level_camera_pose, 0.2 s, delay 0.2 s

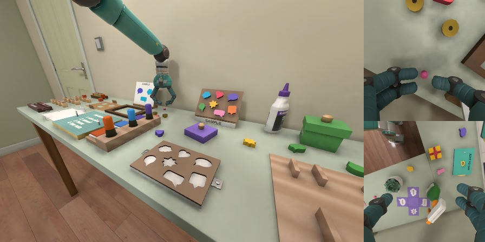R 450 -106 -197, 0 100 0, 73 0 68, 100, tips 0 -59 146, 12 58 146, -12 58 147. L -93 167 614, -1 100 0, -100 -1 0, 19, tips 0 19 130, 12 -17 131, -12 -17 131. Base. Head 49 23. Camera 199, 0 39 92, 100 0 0
R613474201500600500573500568100t500500500i500500500m500500500 L477542404499600500400499500019t500500500i500500500m500500500 B500500500 E500500

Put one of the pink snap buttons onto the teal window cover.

R613473201500600500573500568101 L477543404500600500400500500019
